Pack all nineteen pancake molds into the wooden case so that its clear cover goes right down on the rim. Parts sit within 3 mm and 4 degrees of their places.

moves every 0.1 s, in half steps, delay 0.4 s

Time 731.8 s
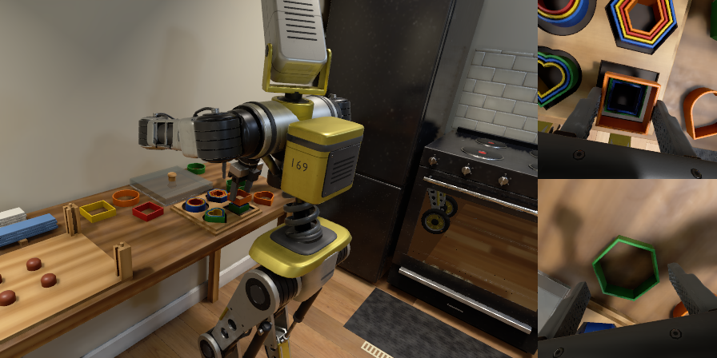C524 R484643561500600500599500515090e553574577 L489639514485598513564500577057e431579477

R500528500 L500530500
R500524498 L500532498
R500518500 L500528498
L500516498
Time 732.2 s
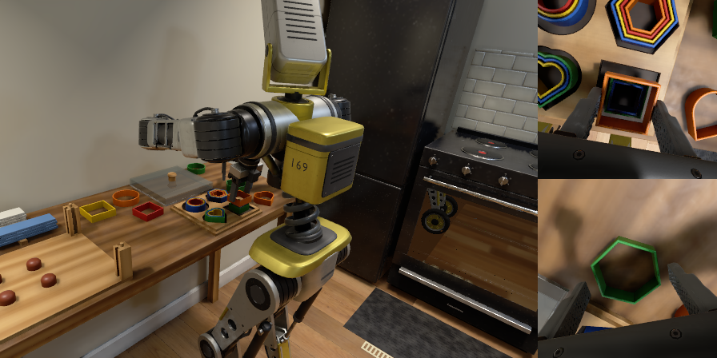C524 R484645561500600501599500515090e553575577 L489640514485598513564500577057e432580477

L498506498498500500500
hold
R500500500500500500482 L500500500500500500510
L500500500500500500509
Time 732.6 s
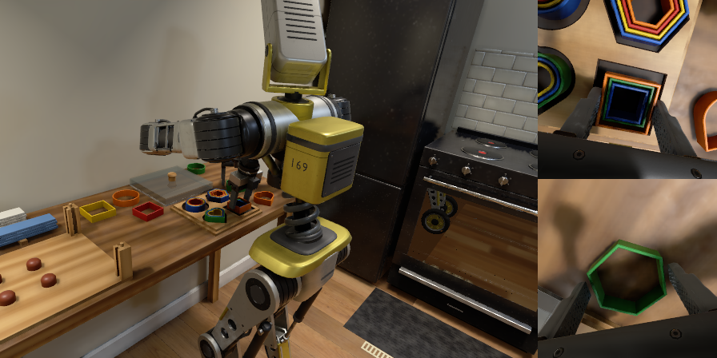C524 R484650561500600501599500515090e552577576 L489647513485598513564500577057e432583476

hold
hold
hold
hold
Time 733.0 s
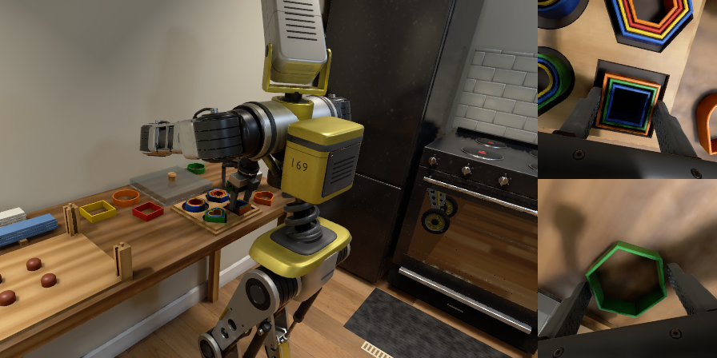C524 R484651561500600501599500515076e552577576 L489648513485598512564500577068e432583476

R500486500 L500480500e499482506
R500472500 L496460500
R500466500 L482456496
R498468496 L461462489500498498500
R495466488 L436472484498496496500
